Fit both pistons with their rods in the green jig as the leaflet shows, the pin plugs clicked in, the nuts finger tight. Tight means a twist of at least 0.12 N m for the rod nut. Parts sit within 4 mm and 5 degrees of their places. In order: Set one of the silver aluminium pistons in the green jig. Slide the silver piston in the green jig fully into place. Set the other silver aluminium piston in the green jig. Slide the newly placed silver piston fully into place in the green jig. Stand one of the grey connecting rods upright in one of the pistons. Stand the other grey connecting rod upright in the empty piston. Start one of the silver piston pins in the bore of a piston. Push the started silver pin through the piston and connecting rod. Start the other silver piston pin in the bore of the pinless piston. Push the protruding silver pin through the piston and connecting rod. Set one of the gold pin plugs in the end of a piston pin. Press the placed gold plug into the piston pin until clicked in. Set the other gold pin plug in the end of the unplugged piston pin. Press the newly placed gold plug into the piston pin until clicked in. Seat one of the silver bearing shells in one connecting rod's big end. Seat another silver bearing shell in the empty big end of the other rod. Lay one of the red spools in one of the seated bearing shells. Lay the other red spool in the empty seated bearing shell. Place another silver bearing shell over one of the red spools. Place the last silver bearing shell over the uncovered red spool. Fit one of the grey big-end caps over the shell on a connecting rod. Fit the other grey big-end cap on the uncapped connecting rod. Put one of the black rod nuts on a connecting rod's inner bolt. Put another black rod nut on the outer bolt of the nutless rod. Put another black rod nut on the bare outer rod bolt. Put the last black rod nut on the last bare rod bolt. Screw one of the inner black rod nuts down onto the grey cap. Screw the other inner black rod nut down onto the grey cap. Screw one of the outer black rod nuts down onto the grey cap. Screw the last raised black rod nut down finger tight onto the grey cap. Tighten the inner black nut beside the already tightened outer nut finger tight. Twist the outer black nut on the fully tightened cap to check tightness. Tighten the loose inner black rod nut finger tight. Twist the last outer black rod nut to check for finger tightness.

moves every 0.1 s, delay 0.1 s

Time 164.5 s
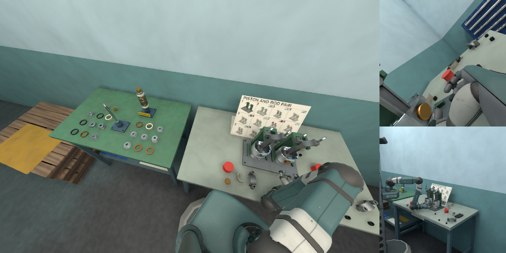C555 R649692303532500595595503468023t516520607i516573608m506544574e623609275 E540555

Rt501479517i503524517m499525543
Rt500472512i505525510m500549544
Rt500477504i505514503m501558528
Rt498488500i505507499m501537509
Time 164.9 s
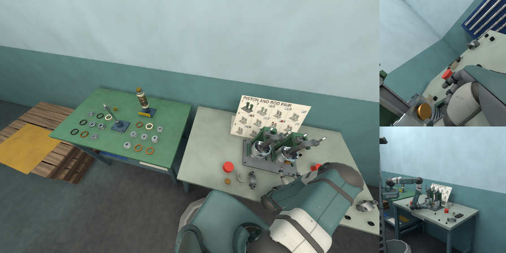C555 R649692303532500595595503468078t517496624i520602625m505576622e623609275 E540555

Rt498495499i503503499m501520500
hold
Rt499505501i501495500m500494500
R501500502t499512501i500489500m500487500
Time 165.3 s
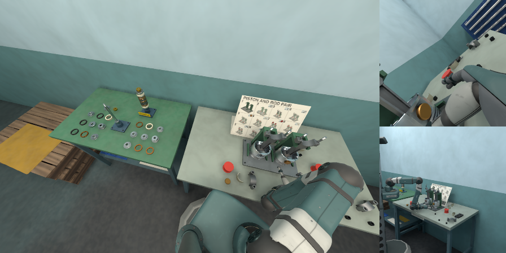C555 R649692303532500595595503468096t516488623i523603625m506605625e623609275 E540555

R502500504t499513501i500490500
R502500505500499500500t500513500m500488500
R501500505t500512500i500492499m500488500
R501500505t500512500i500489500m500488500
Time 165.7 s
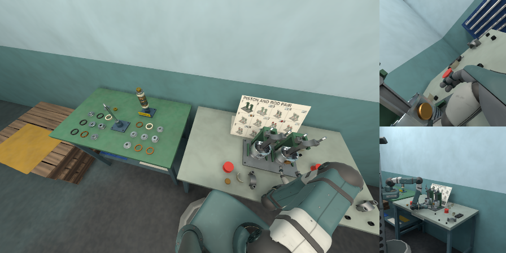C555 R650692305532500595595503468072t515503624i523592626m506589625e623608276 E540555

R502500505500499500500t500512500i500489500m500488500
R502500505t500511500i500489500m500488500
R501500505t500510500i500489500m500488500
R501500505500499500500t500509500i500488500m500488500
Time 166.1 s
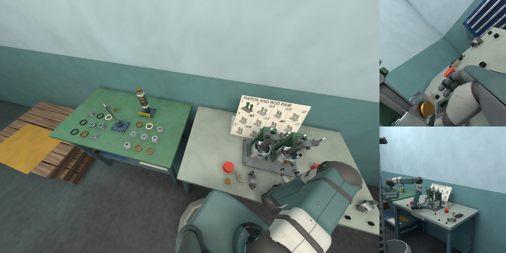C555 R651692307531500595595503469043t515517624i523578626m506574625e622608277 E540555

R501500505t500509500i500487500m500488500
R502500505t500510500i500487500m500489500
R501500505500499500500t500511500i500489500m500495500
R501499503t500510500m500496500
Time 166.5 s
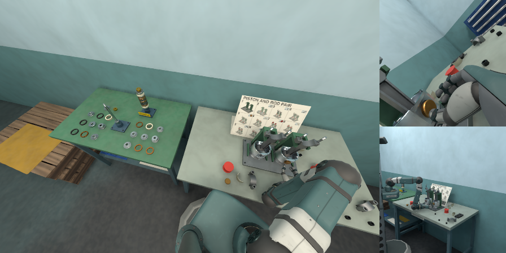C555 R651692309530500596595503471018t515528625i524562626m506559626e622608278 E540555

Rt500504499i500496499m500496499
Rt502516494i499490496m500490496
Rt500505499i500497499m500498499
Rt501516494i499492497m500494497
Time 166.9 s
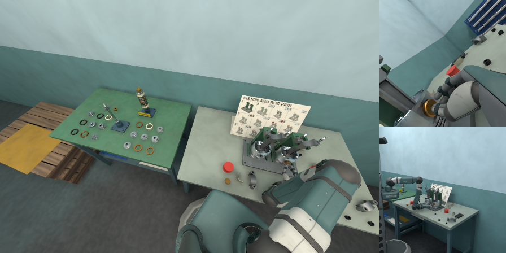C555 R651692309529500596596503471000t516541622i523553624m506552623e622607278 E540555

Rt499497502i501500501m500499502
Rt499498502i500499501
Rm500499502
Rt500501501i500498500
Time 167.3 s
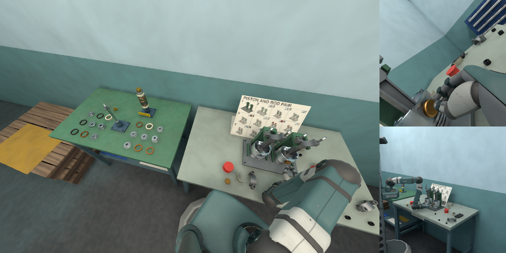C555 R651692309529500596596503471000t515541624i524553625m506551625e622607278 E540555

Rt501505498i499498499m500497498
Rt503523490i497489496m499488494
Rt504528486i496486494m498485492
Rt502520491i498490496m498490495
Rt501511495i499494497m498496497
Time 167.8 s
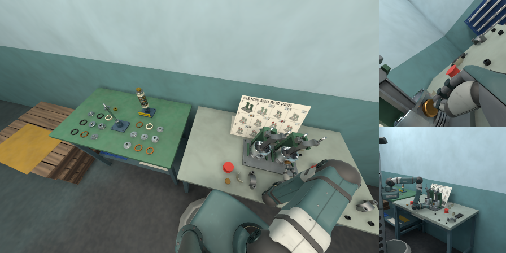C555 R651692309529500596596503471000t516544623i523551625m507548624e622607278 E540555

R500500501t500503499i500498500m499500500
R501501504t500498500i500501500m500502501
R502501508500499500500
R502500509500499500500
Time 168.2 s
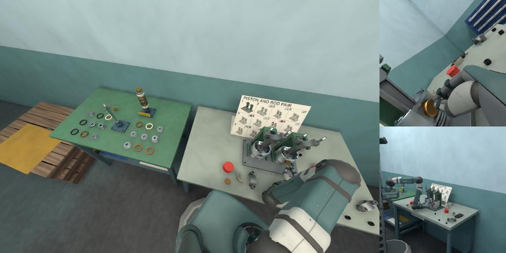C555 R652692310529500596596503471000t516542623i524552625m506550625e621607278 E540555

R502500507500499500500i500499500
R501500506500499500500t500501500
R501500506
R502500508500499500500t501517493i498491496m499492495
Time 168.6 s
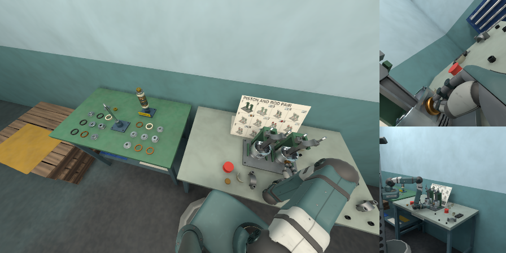C555 R652693313527500596596503473000t516542623i524552626m506550625e621607279 E540555

R503500510t504531483i495483491m499484490
R503500511500499500500t506539475i493478488m499480487
R503500513t506534477m499484489
R503500515499498500500t505529480i493481490m499490493
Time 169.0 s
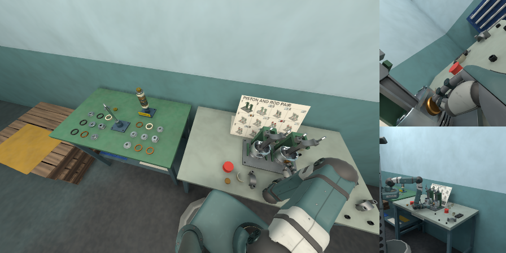C555 R652692315527499596596504473000t516556618i524549624m505539619e620607280 E540555

R503500517t505524483
R503501519
R504501520499498499500
hold
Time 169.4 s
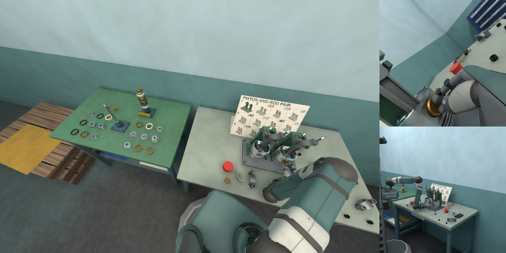C555 R652692316526499596596504474000t516557618i524548623m505539618e620607282 E540555

R503501520t504519488i496486494m499495497
Rt504512492i497490496m499499498
Rt503505497i499492498m499502500
Rt503499501i501495500m499506503
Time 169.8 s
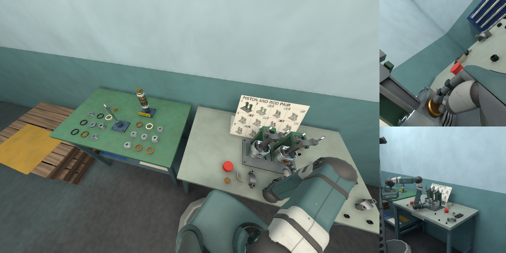C555 R652692316526499596596504474000t517556618i525548624m505540618e620608282 E540555

R503499515t500491504i499501501m499508504
R500499509499499499500t501486506i500505502m500510505
R499499501499500499500
R498499492499501499500i501503501m500508504
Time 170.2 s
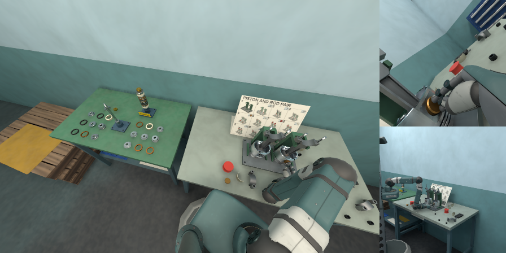C555 R652693314527499596596504473000t516553620i525550625m505543619e621608280 E540555

R498499486499502500500t500488504
R496500485500502500500t499488503i501501500
R498500490i501501500
R499500496500501500500t499488503i501502500
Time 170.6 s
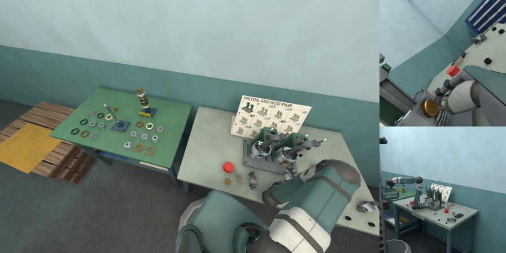C555 R651692308530499595595503470000t516553619i526551625m505544619e622608277 E540555

R500500499t498488504
Rt498488504i501503501
R499500502i502503501
R500500506500499500500t498488503
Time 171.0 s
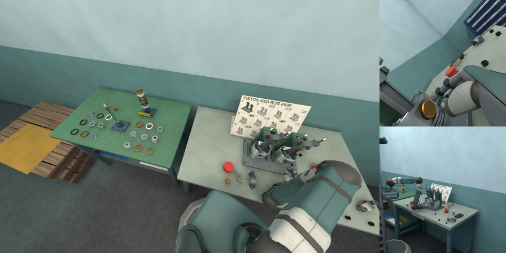C555 R651692308530499595595504470000t517551619i527552625m505544620e622608277 E540555

R501500510500498500500
R501500511i499499500
R501500510499498500500t499505498i497496499m499498499
R501500508t499495502i498499500m500502501
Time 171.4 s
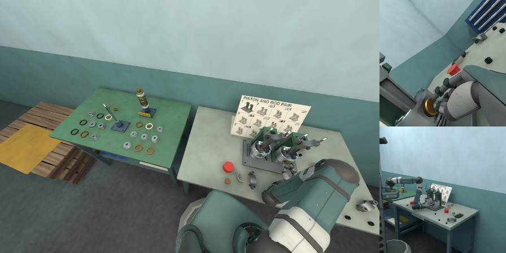C555 R651692311528499596596504472000t515540622i528553626m505551623e621607279 E540555

R501500507i499499500m501502501
R502500506500499500500t499495502i499500500
R502500508t500497502m501500501
R503500510500499500500
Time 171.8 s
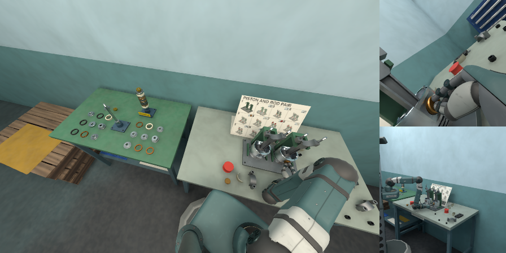C555 R651692314527500596596503473000t515541622i526551626m505552624e621607280 E540555

R504501512t500498501i499500500
R505501514500498500500t500500501m501504501
R505501515
R505500515
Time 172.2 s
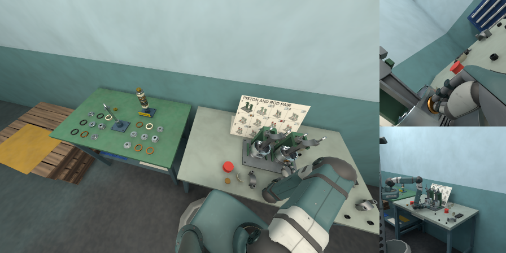C555 R651692315526499597596504474000t515540624i525550625m506553625e620607281 E540555

R506500518t500502500
R507500520499498499500t502515494i497492497m500492497
R507500522t505531484i494484492m499485492
Rt507540474i493478488m498480488
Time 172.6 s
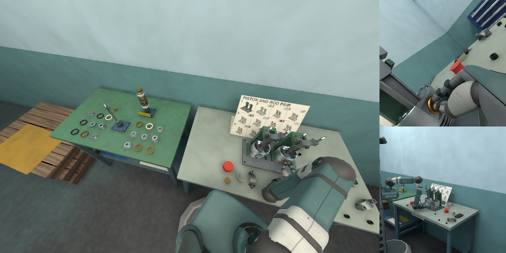C555 R652692317526499597597504474000t514544623i524549625m507552624e620608282 E540555

R500502504499500500500i493481489 B500500500
Rt506534477i493482490
hold
hold
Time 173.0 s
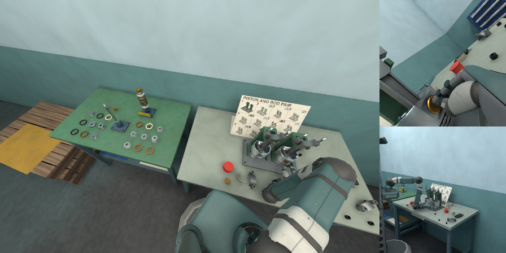C555 R652693314526499596596504474000t515549621i523547624m506551623e620608280 E540555

R501500505t507532478i494482490
R500500502500500500500i494483490
R499500495500501500500t505525484i496486493m498487492
R495500486499502500500t503519489i498490496m498491495
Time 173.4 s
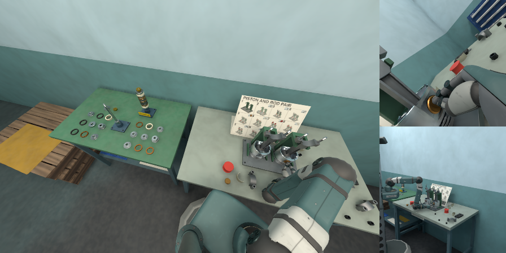C555 R652693315526499596596504474000t514549621i523547624m506551623e620608280 E540555

R488500476498503500500t502512493i499494498m498494498
R478499476494501499500t501504496i499497499m498498499
R461497490485496499500t500493501i500503501m502504502
R445495505477489498500t499489503i501504502m501505503
